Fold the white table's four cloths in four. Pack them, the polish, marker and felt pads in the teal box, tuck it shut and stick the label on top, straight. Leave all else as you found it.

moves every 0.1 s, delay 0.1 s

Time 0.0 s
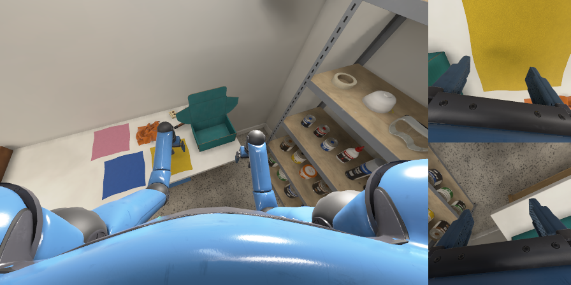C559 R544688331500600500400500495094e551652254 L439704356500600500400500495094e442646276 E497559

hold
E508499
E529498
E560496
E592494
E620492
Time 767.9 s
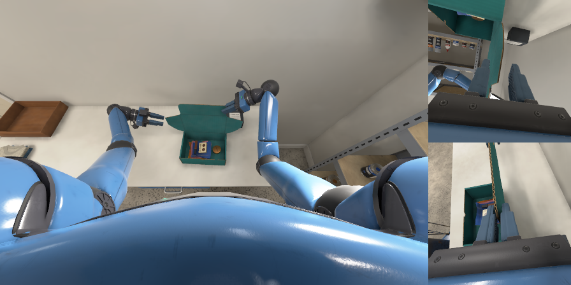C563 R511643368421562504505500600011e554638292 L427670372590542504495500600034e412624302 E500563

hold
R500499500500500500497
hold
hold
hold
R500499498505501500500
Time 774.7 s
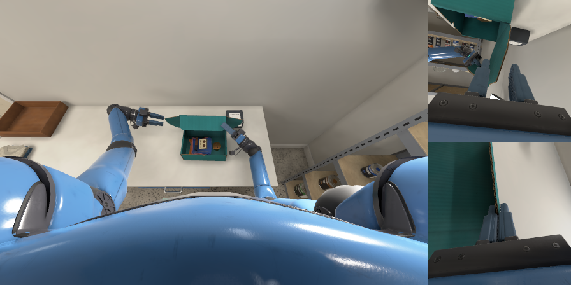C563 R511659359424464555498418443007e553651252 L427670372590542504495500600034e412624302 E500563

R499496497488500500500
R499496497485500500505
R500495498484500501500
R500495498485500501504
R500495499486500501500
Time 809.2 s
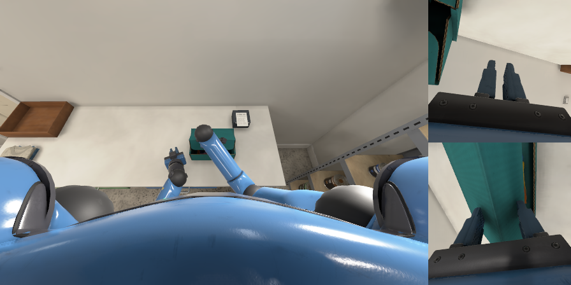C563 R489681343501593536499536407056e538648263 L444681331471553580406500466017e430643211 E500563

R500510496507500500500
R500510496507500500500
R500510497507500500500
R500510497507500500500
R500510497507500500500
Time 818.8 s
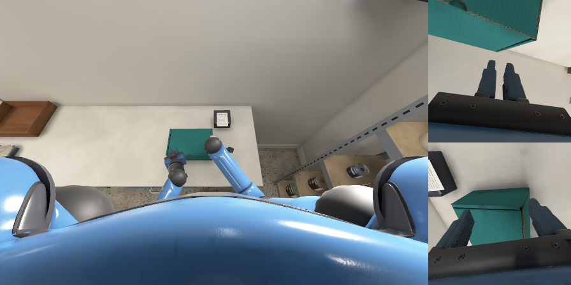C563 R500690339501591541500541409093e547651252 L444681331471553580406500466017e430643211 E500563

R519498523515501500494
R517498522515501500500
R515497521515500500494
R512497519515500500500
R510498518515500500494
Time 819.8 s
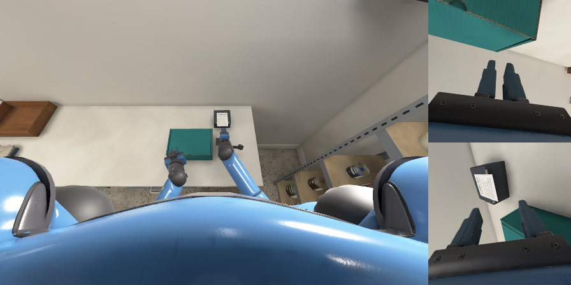C563 R514690361501559581500581441063e553651245 L444681331471553580406500466017e430643211 E500563

R504512514511501500494
R504514513510501500500
R503514513510500500494
R502513513510500500500
R502512512510500500494
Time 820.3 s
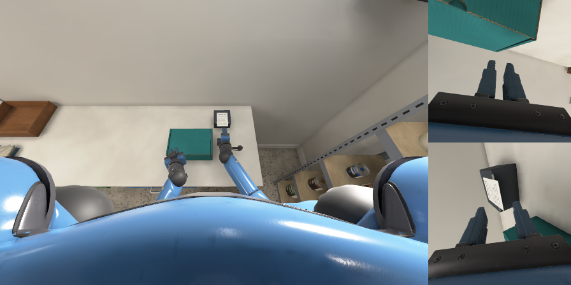C563 R516697369501542591499591458045e551651248 L444681331471553580406500466017e430643211 E500563

R502510512510500500500
R501507512510500500496
R500505512508500500500
R499504512505500500497
R498503512504500500500
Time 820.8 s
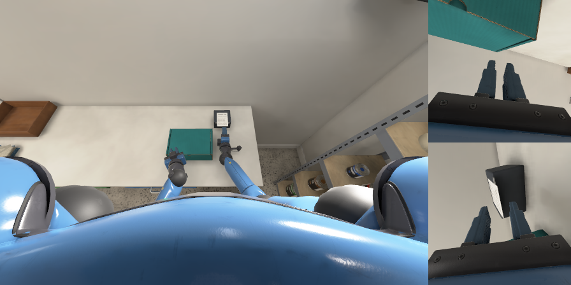C563 R516702376501525597500597475035e547650256 L444681331471553580406500466017e430643211 E500563

R498503511504500500497
R498503510504500500500
R497502509503500500500
R498500506
hold
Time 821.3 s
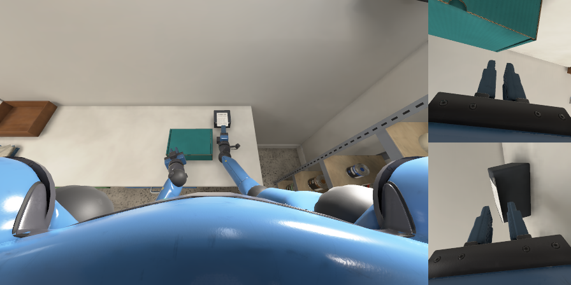C563 R515704382501518598500598482029e543649264 L444681331471553580406500466017e430643211 E500563

hold
hold
R500501508501500500496
R499503516502500500500
R499503518503500500494
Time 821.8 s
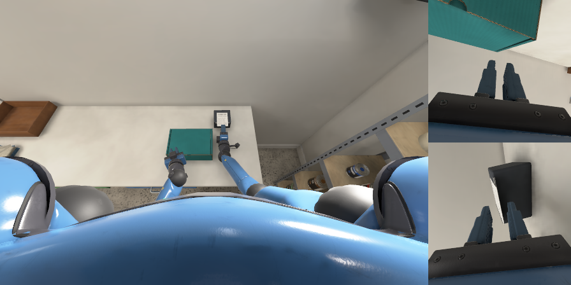C563 R515704384501517599500599483029e542648267 L444681332471553580406500466017e430643211 E500563

R500503514
R500502509502500500494
R500501505502500500494
R500500502
hold
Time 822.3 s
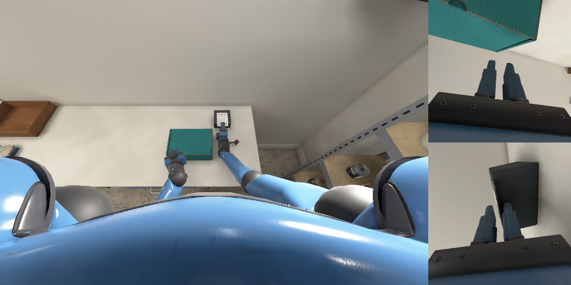C563 R515705390501512599500599488017e538644278 L444681331471553580406500466017e430643211 E500563

hold
R500500500500500500494
hold
R500500500500500500497
hold
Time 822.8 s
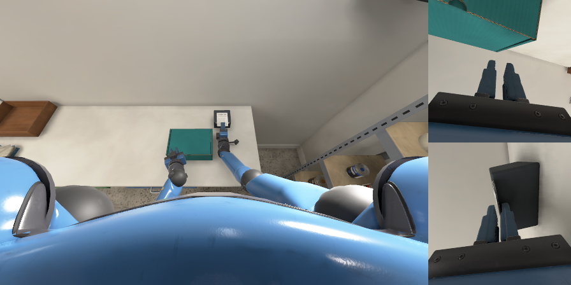C563 R515705391501512599500599488011e538643279 L444681331471553580406500466017e430643211 E500563

R500499500500500500497
hold
hold
hold
R501502500497501500500
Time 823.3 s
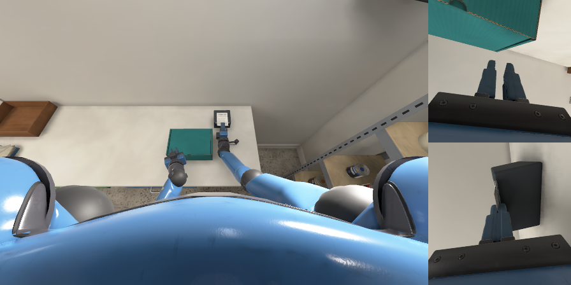C563 R515704391501511599500599489000e538644279 L444681332471553580406500466017e430643211 E500563

R501500500494501500500
R501498500493500500500
R501496500494500501500
R502494500493501500500
R501493501491501500500
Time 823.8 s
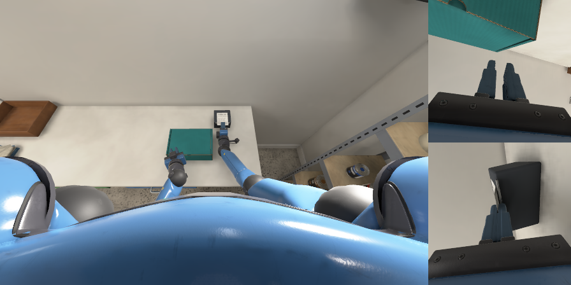C563 R515703391501520598500598480000e541646273 L444681331471553580406500466017e430643211 E500563

R499493502491500500500
R499493502491499500500
R499493502492500500500
R499493502494500500500
R500494502494500500500
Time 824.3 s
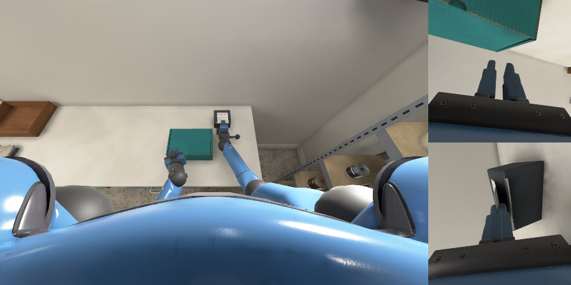C563 R515700392502536593500593464000e543647269 L444681331471553580406500466017e430643211 E500563

R500494502494500500500
R500494502494500500500
R500495502494500500500
R499497501
hold
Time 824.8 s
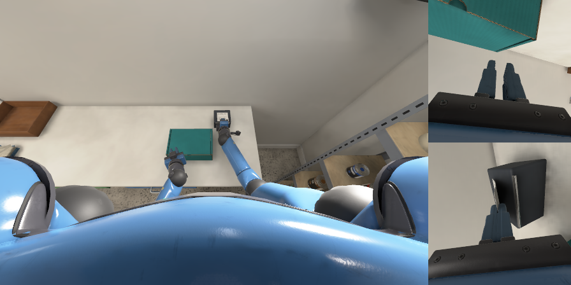C563 R515696393501546589499589454000e543647270 L444681331471553580406500466017e430643211 E500563

R500500500
hold
hold
R500496502499500500500
R500492504498499500500
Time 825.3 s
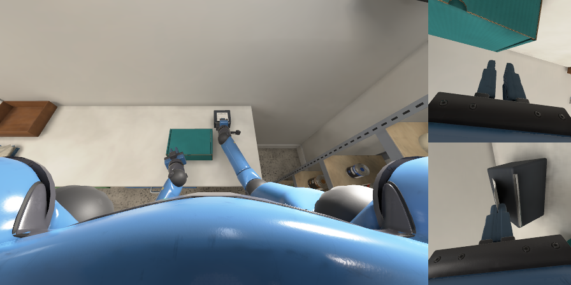C563 R515696393502547588499588453000e543647270 L444681331471553580406500466017e430643211 E500563

R500490504497499500500
R500490503497500500500
R500490503
R500490502498500500500
R500489500
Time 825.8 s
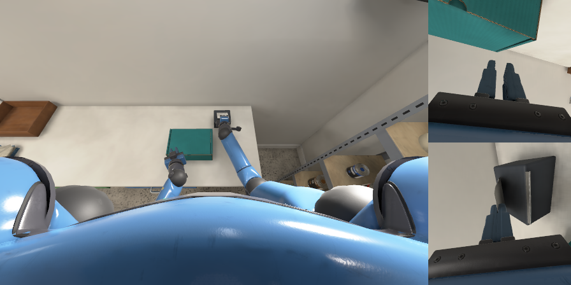C563 R515691395501551586500586449000e543647271 L444681331471553580406500466017e430643211 E500563

R500489500
R500489500
R500488500
R500488498502500500500
R499489497503500500500
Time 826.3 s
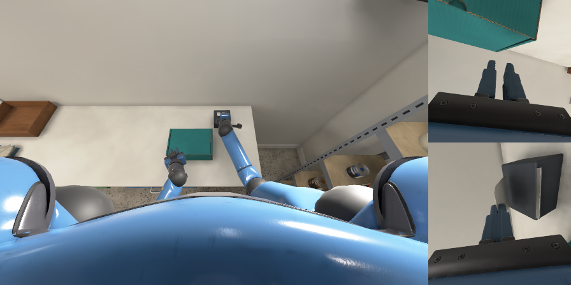C563 R515685395501551586500586449000e543647271 L444681331471553580406500466017e430643211 E500563

R499489494503500500500
R499489493503500500500
R499493496
R500498499501500500500
hold
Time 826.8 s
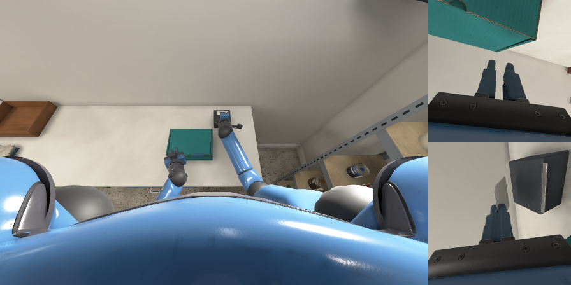C563 R514680393501547588500588453000e544648267 L444681331471553580406500466017e430643211 E500563

hold
B500501500
B500507500
B501519500
B501532499
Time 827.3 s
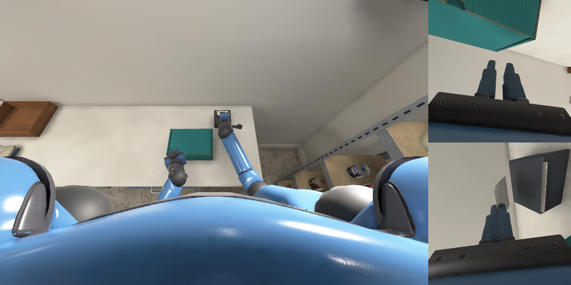C563 R514680393501547588499588453000e543648267 L443681331471553580406500466017e430643211 E500563

B502541499
B502545499
B502545499
B501539499
B501529499
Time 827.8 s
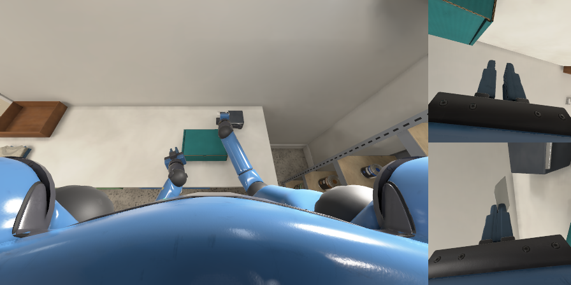C563 R515680393501547588500588453000e548648267 L445682331471553580406501466017e435643211 E500563

B501516499
hold
R504500500500500501500
hold
hold
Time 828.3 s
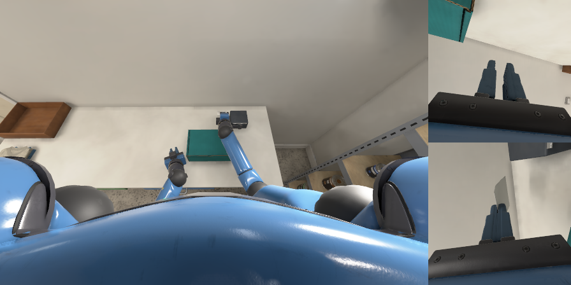C563 R514680393501547588499588453000e543648267 L443681331471553580406500466017e430643211 E500563

hold
hold
hold
hold
hold
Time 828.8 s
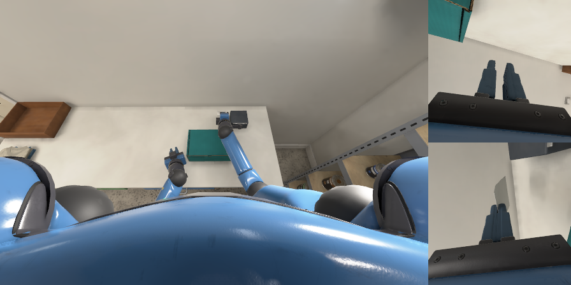C563 R515680393501547588500588453000e545648267 L444681331471553580406500466017e431643211 E500563

hold
hold
hold
hold
hold
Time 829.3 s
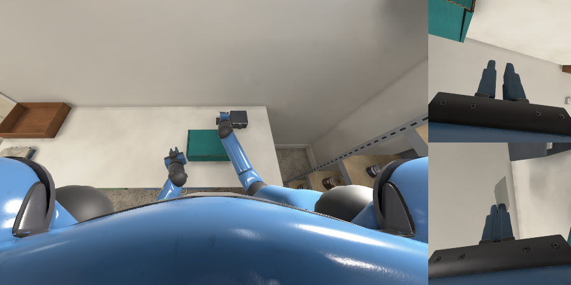C563 R514680393501547588499588453000e544648267 L444681331471553580406500466017e430643211 E500563

hold
R499498497 L502498505498506501500
R496497495 L503497510496513503497
R495497493 L503496512496515503500
R495497493 L503496512496515503500
